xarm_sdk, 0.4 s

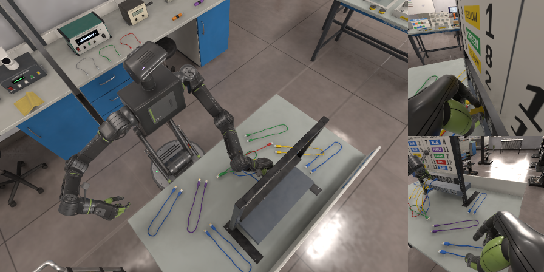R 332 -425 287, -12 63 -77, 98 18 -1, 14, tips 15 26 124, 15 68 125, 7 43 74, -10 41 66, -22 39 59. L 697 183 203, 56 7 -83, -1 -100 -9, 0, tips 15 -37 123, 16 -59 126, 7 -45 62, -10 -43 56, -21 -42 51. Base. Camera 808 -284 1322, -40 29 -87, 67 74 -6
right.set_servo_cartesian([332.0, -425.3, 286.7, -179.2, -39.9, 99.7])
right.set_gripper_position(124)
right.move_thumb(15.0, 26.4, 124.4)
right.move_index(15.0, 67.6, 125.1)
right.move_middle(6.5, 43.2, 74.4)
right.move_ring(-9.7, 40.5, 65.8)
right.move_little(-21.5, 39.0, 59.5)
left.set_servo_cartesian([696.9, 183.5, 203.1, -174.1, -33.8, -3.6])
left.set_gripper_position(2)
left.move_thumb(14.6, -36.5, 123.2)
left.move_index(15.7, -58.7, 126.2)
left.move_middle(6.6, -44.8, 62.4)
left.move_ring(-9.8, -43.0, 55.9)
left.move_little(-21.5, -41.6, 50.7)
base.move(0.0, 0.0, 0.0)

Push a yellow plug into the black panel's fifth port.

right.set_servo_cartesian([331.9, -425.3, 286.7, -179.3, -39.9, 99.7])
right.set_gripper_position(120)
right.move_thumb(14.6, 26.4, 124.2)
right.move_index(14.7, 67.8, 125.1)
right.move_middle(6.5, 43.2, 74.5)
right.move_ring(-9.7, 40.6, 65.9)
right.move_little(-21.4, 39.1, 59.5)
left.set_servo_cartesian([697.7, 183.7, 204.0, -174.1, -34.0, -3.7])
left.set_gripper_position(52)
left.move_thumb(14.4, -31.9, 123.4)
left.move_index(14.9, -63.8, 126.3)
left.move_middle(6.5, -44.9, 62.4)
left.move_ring(-9.9, -43.1, 55.7)
left.move_little(-21.1, -40.8, 51.4)
base.move(-0.2, 0.0, 0.0)
